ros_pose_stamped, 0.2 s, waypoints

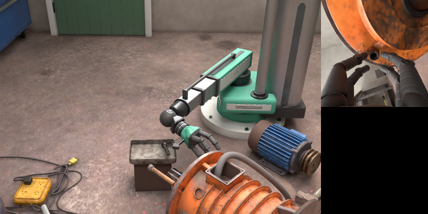R 228 751 296, -72 67 -19, -1 -28 -96, 29, tips 18 -23 146, 18 22 146, -18 21 146, -18 -20 146. Camera 349 1907 1184, 6 -86 -51, -100 -6 -1
pose: {position: {x: 0.2277, y: 0.7508, z: 0.2960}, orientation: {x: -0.735, y: -0.232, z: 0.312, w: 0.556}}
gripper: {position: 0.0293}
thumb: {thumb_x: 0.0182, thumb_y: -0.0233, thumb_z: 0.1458}
index: {index_x: 0.0184, index_y: 0.0221, index_z: 0.1461}
middle: {middle_x: -0.0184, middle_y: 0.0205, middle_z: 0.1458}
ring: {ring_x: -0.0184, ring_y: -0.0205, ring_z: 0.1460}

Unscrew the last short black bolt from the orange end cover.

pose: {position: {x: 0.2307, y: 0.7506, z: 0.3003}, orientation: {x: -0.753, y: -0.140, z: 0.383, w: 0.516}}
gripper: {position: 0.0336}
thumb: {thumb_x: 0.0172, thumb_y: -0.0281, thumb_z: 0.1477}
index: {index_x: 0.0184, index_y: 0.0223, index_z: 0.1463}
middle: {middle_x: -0.0184, middle_y: 0.0217, middle_z: 0.1464}
ring: {ring_x: -0.0184, ring_y: -0.0218, ring_z: 0.1464}
